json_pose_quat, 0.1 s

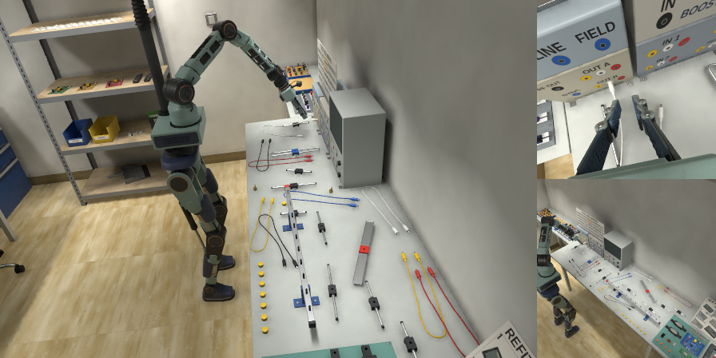R 614 296 103, 49 -4 -87, -9 -100 0, 26. Base. Camera 387 -1681 994, 0 84 -55, 99 -6 -10
{"arm": {"position": [0.614, 0.296, 0.103], "rotation": [0.010, 0.966, -0.042, 0.254], "gripper": 0.026}, "base": [0.000, 0.000, 0.000]}

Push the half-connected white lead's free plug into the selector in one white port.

{"arm": {"position": [0.584, 0.251, 0.097], "rotation": [0.032, 0.959, -0.127, 0.252]}}
